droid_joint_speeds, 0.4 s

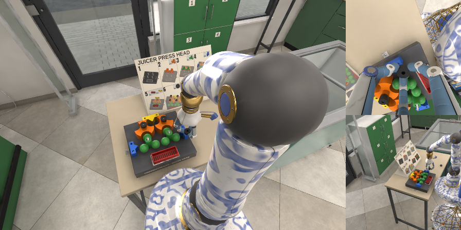R joints -13 -1 -25 135 -2 46 -133, 338 -66 122, -1 -1 -100, -53 85 -1, 22, tips 0 -19 145, 16 9 145, -17 10 145. Torso joints 524. Base. Head -21 51. Camera 11 124 693, 59 -22 -78, -35 -94 0

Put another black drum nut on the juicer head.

[-0.22, 0.06, 0.25, -0.24, 0.03, 0.18, -0.72, 0.95, 0.000, 0.000, 0.000, 0.000, 0.000, 0.000, 0.000, 0.000, 0.000, 0.000, 0.000, 0.000, 0.000, 0.00, 0.00]
